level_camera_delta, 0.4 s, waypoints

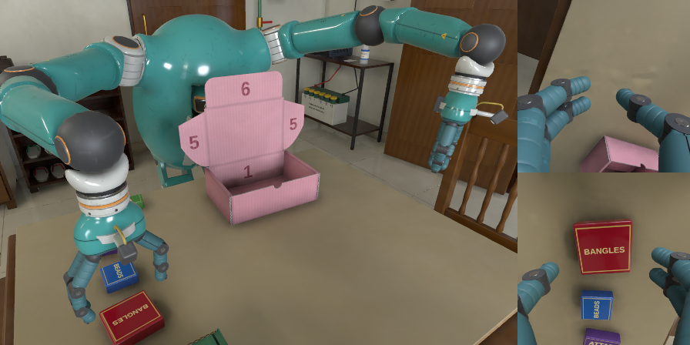R -198 388 374, -1 100 0, -78 -1 -63, 93, tips 0 -55 146, 12 55 146, -12 55 147. L 373 313 647, -16 98 -10, -53 -17 -83, 25, tips 0 21 145, 12 -21 147, -12 -21 147. Base. Camera 475, 0 46 89, 100 0 0

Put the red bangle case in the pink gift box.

R500540499500499500492t500501500i500498500m500498500 L500500500500500500501t500500500i500500500m500500500 B500500500
